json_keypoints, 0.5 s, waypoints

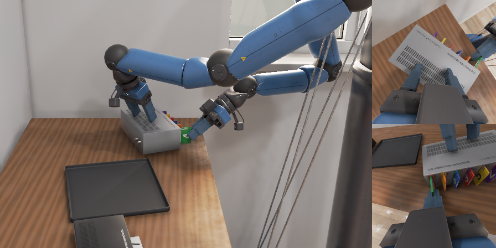R 392 -96 38, 76 27 -60, 34 -94 0, 4. L 537 -142 87, -32 -33 -89, -72 69 0, 60. Camera 525 1318 660, -7 -92 -38, -100 7 3
{"right": {"points": [300.9, -128.2, 109.6, 387.5, -84.7, 37.9, 395.6, -107.1, 37.9]}, "left": {"points": [575.5, -102.1, 193.4, 508.2, -114.5, 87.0, 565.8, -169.8, 87.0]}}

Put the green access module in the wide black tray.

{"right": {"points": [237.4, -151.5, 116.9, 323.9, -108.1, 45.2, 330.8, -126.9, 44.9]}, "left": {"points": [574.5, -102.1, 173.6, 507.6, -113.8, 66.9, 565.4, -169.1, 66.7]}}
